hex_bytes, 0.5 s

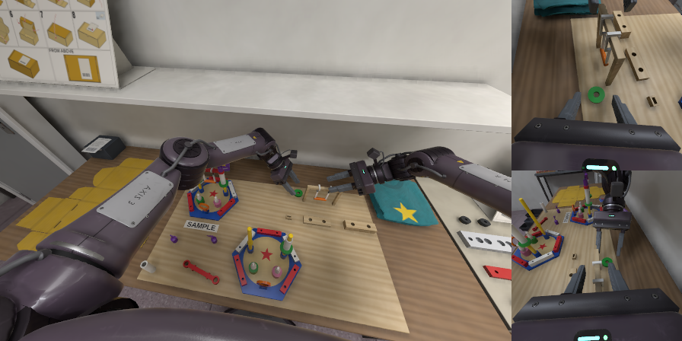R 274 485 389, -83 54 13, 16 0 99, 42. L 163 573 446, 61 74 -27, -40 0 -92, 58. Base. Camera 621, 0 73 69, 100 0 0

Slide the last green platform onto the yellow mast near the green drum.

8008008008008008009EE7FC7F797480A7F180CD68800800800
